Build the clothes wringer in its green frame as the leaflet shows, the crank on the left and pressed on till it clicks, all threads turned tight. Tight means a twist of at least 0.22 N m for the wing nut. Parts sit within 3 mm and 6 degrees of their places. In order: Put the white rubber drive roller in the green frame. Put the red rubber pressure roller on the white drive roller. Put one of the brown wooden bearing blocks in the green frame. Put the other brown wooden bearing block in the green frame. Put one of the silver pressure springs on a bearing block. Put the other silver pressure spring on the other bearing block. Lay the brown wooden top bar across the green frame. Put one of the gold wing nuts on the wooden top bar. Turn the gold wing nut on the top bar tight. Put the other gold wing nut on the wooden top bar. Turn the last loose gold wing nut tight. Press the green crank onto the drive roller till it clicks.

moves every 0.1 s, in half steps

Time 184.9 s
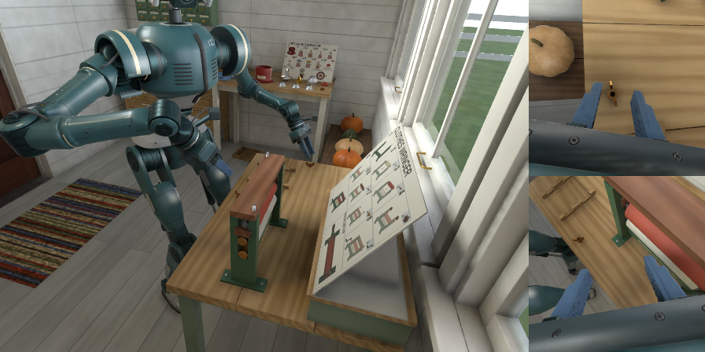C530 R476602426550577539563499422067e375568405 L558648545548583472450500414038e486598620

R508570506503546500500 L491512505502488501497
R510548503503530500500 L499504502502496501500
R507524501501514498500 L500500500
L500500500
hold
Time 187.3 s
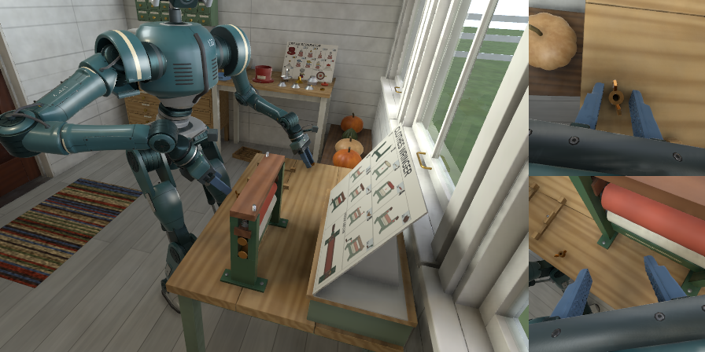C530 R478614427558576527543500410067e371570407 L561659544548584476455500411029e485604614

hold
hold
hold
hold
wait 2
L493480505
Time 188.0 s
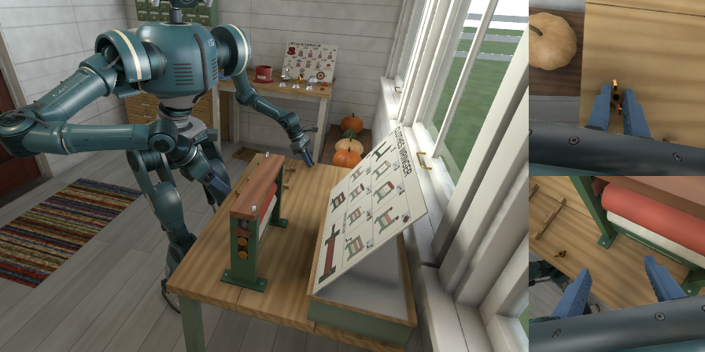C530 R478614427558576527543500410067e371570407 L560659544548584476455500411016e485604614

L485458506500502500500
L474438497500504500500
L468430482500508500500e507480519
L463430454500514500500e523488506
L461436428500520500500
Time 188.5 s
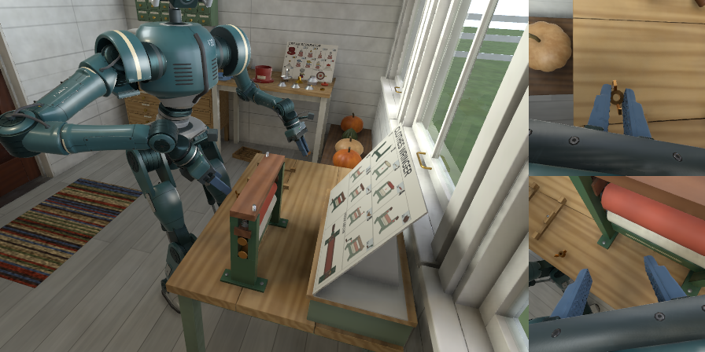C530 R478614427558576527543500410067e371570407 L554644541547584473449500414016e487599618

L459440414500524500500
R500500500 L459440411500526500500
L460440410499526502500
L459440411499526502500
L458442410499526502500
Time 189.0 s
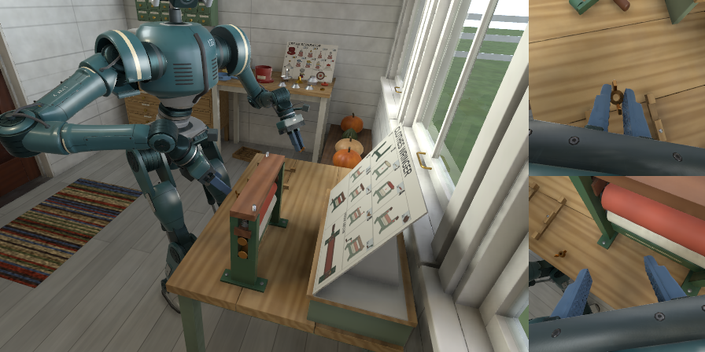C530 R478614427558576527543500410067e371570407 L542628518540584463432500427016e501604607

L458440410500524500500
L458440410500524500500
L458440410499526502500e574502405
L456442409499526502500e590476411
L458442410500526500500e591460409
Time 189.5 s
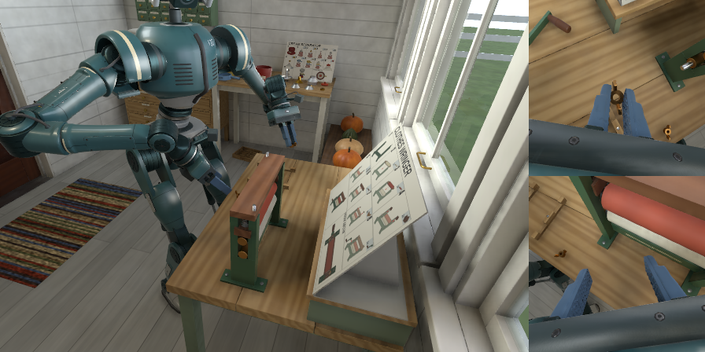C530 R478614427558577527543500410067e371570407 L530611492529584454416500446016e519606582

L456444412500526500500e581452406
L455446410499526502500e574444405
L455448408499526502500e564436405
L455450408499528502500e551434404
L453454406499528502500e527448402
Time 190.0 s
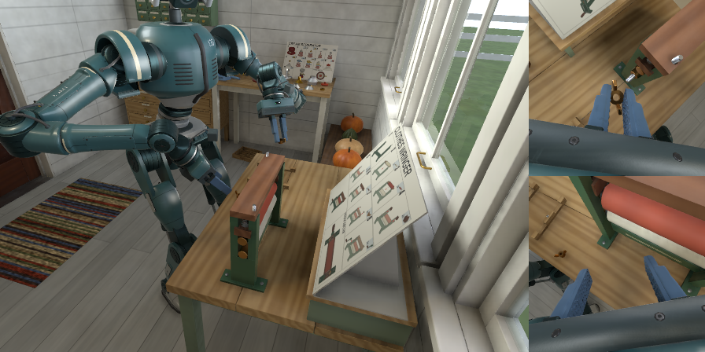C530 R478614427558577527543500410067e371570407 L518598469518584449405501468016e537591556

L451458405499528502500
L453462406499526502500
L458470416499524502500
L472492443499516502500
L486512470497508500500
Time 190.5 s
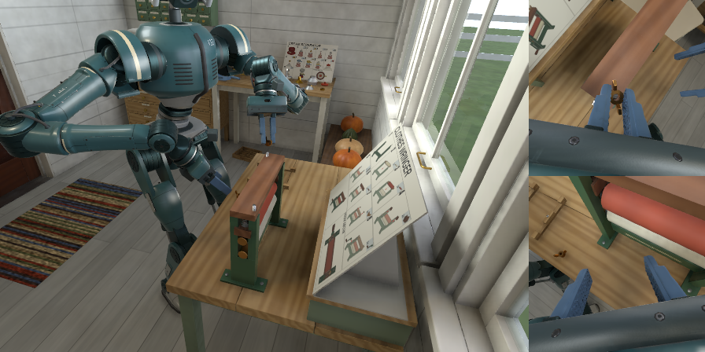C530 R478614427558576527543500410067e371570407 L507591450507585447401500487016e535584534

L496514489
L500506497500502500500
hold
L500500500500500500500
hold
L500508503
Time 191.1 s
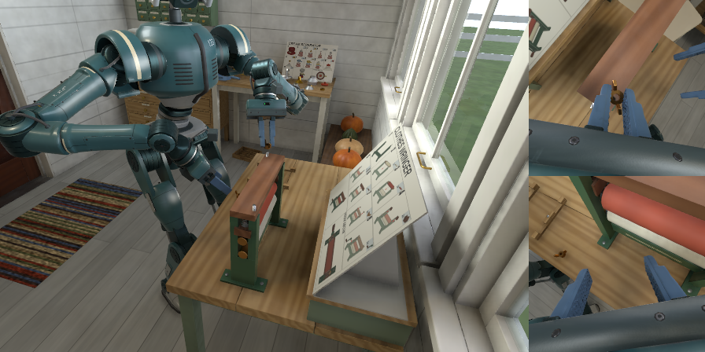C530 R478614427558576527543500410067e371570407 L507593448507584446401500488016e534585534

L500514503500500503500
L502516501
L502514501
L502514501
L502514501
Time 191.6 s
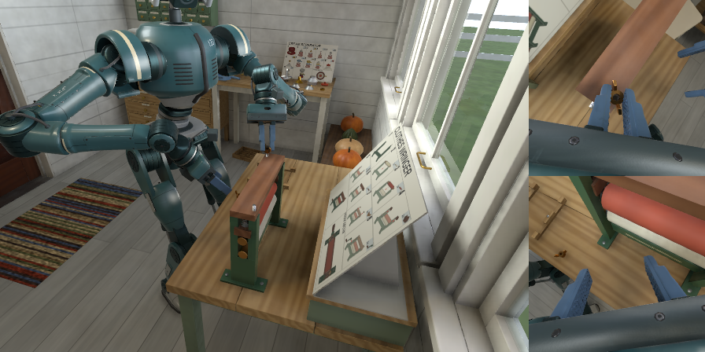C530 R478614427558576527543500410067e371570407 L507597449506584446401499488016e534587536

L502514501
L501512498
L500506500
hold
hold
L500502500500500500534
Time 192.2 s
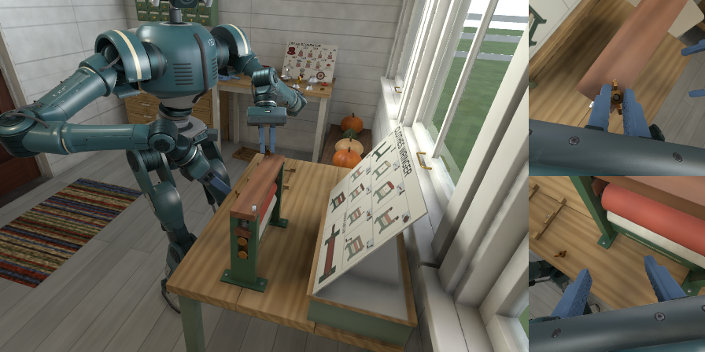C530 R478614427558576527543500410067e371570407 L507599449506584446401499488016e534588537

hold
hold
hold
hold
hold
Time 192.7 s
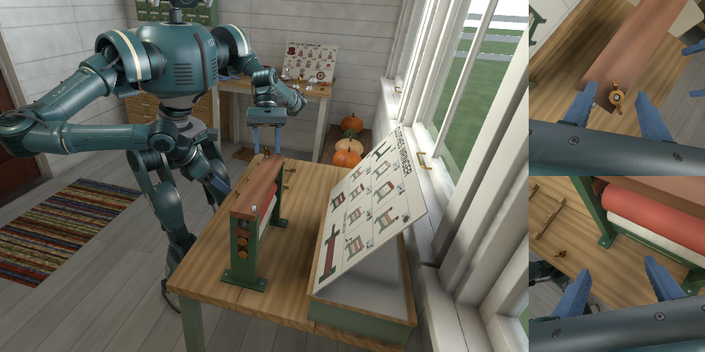C530 R478614427558576527543500410067e371570407 L507599449506584446401499488050e534588537

hold
hold
L500498500510494503500
L502496501523488506500
L502494504538480511500e505450444
L502492507548474514500e514416436
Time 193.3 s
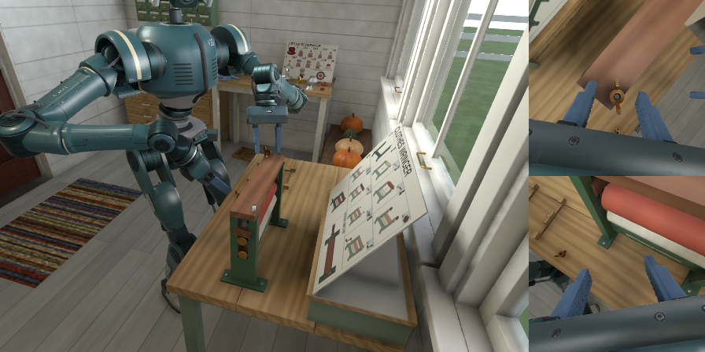C530 R478614427558576527543500410067e371570407 L508598450505593465403497477050e534583530

L505490507553472515500e514400439
L508492506550472515500e505408447
L508494506538478511500e501430464
L506496505525486508500e499452479
L502496504513494503500
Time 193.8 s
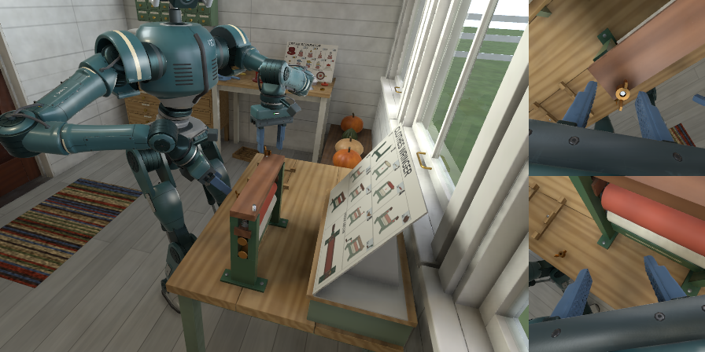C530 R478614427558576527543500410067e371570407 L509597451500600499409499459050e535562519

L502498501
hold
hold
hold
L501504524e516494521
L503506544e529486540
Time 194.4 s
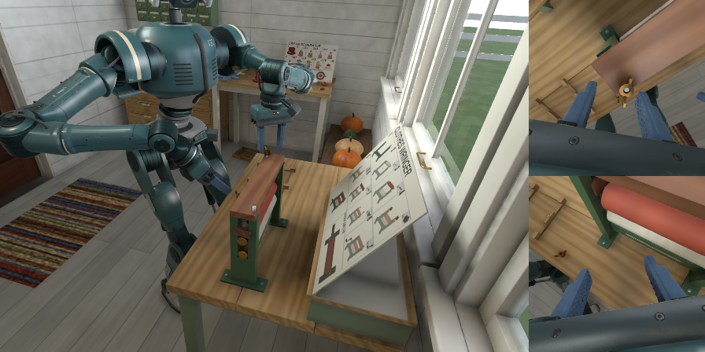C530 R478614427558576528543500410067e371570407 L510597454500600501409500458050e536561519

L516504547e533480548
L528500531e526474540
L540500508e516468521
L544500485e506466502
L536500463e493476481
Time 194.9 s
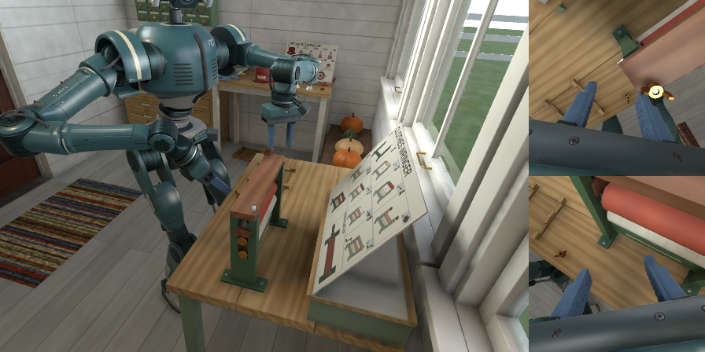C530 R478614427558576527543500410067e371570407 L518597457500600501409500458051e542554527

L522500448e481488463
L499500448e476494460
L479500459e476494460
L461500481
L453500503
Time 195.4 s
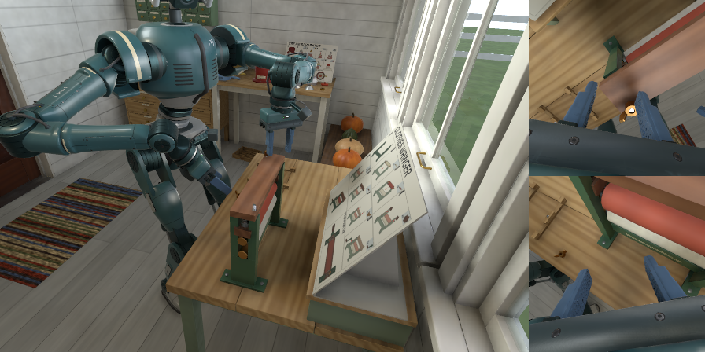C530 R478614427558576527543500410067e371570407 L516598448500600501409501458049e537552518

L456500528
L467500546
L488500555
L510502550
L533502530
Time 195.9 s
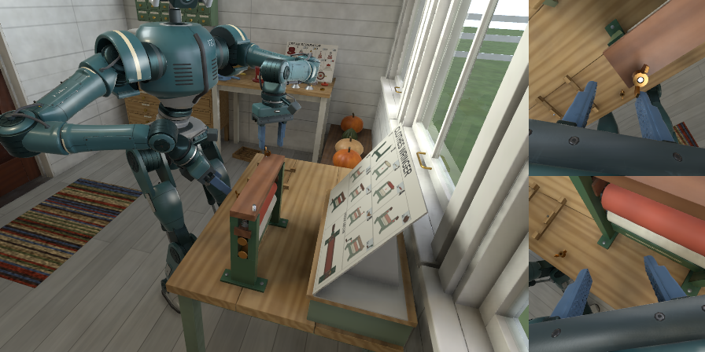C530 R478614427558576527543500410067e371570407 L511598459500600500409500458051e541553525

L543500507
L545500483
L539500462
L521500450
L501500449500498500500
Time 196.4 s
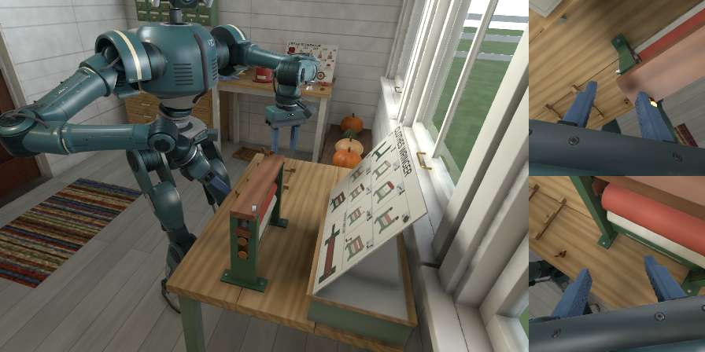C530 R478614427558577527543500410067e371570407 L519598451499600501409500458050e540552523

L475500461
L460500480
L455500504
L456500528
L472502547
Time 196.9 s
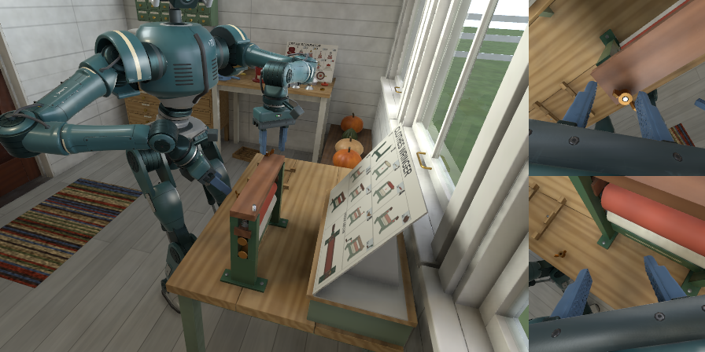C530 R478614426558576528543500410067e371570407 L510598451500600500409500458050e538552519

L488502555
L513500547
L531500531
L543500507
L547500484
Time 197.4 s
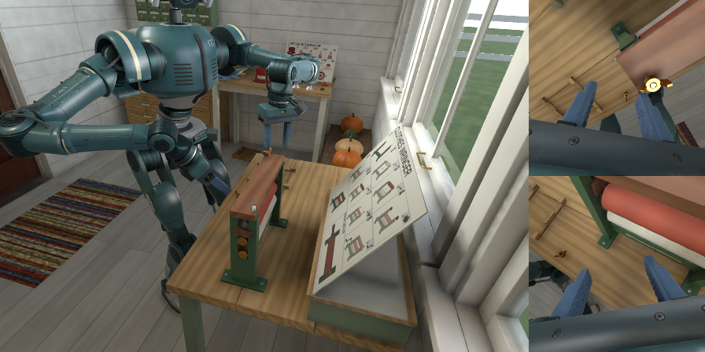C530 R478614427558576527543500410067e371570407 L514598459499600501409500458051e542553528

L538500461
L521500447
L497500448
L475502461
L462500484
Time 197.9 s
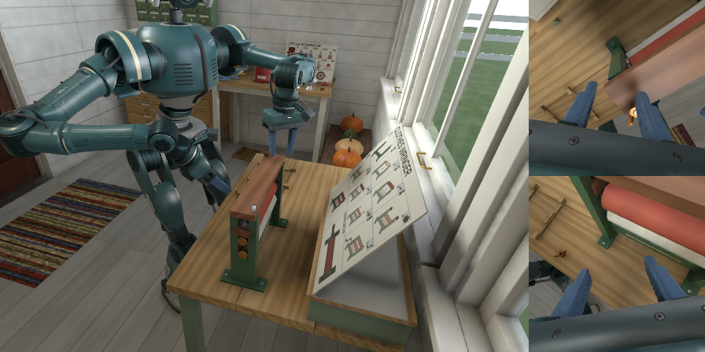C530 R478614427558577527543500410067e371570407 L516598448499600501409500458050e538552519

L455500504
L456500528
L467500546
L489502554
L512502549
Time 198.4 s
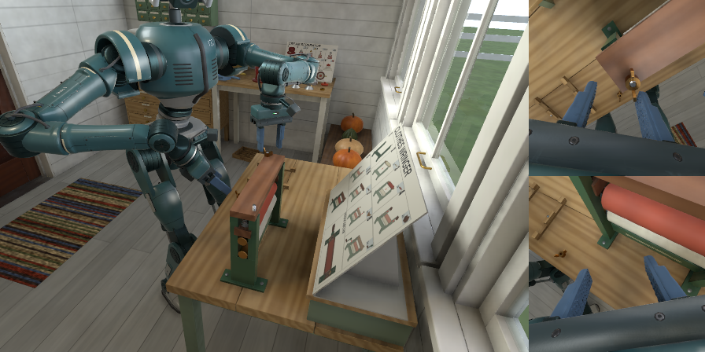C530 R478614427558576527543500410067e371570407 L509598456500600500409500458050e540553523

L533500530
L543500507
L547500482
L539500462
L519500449
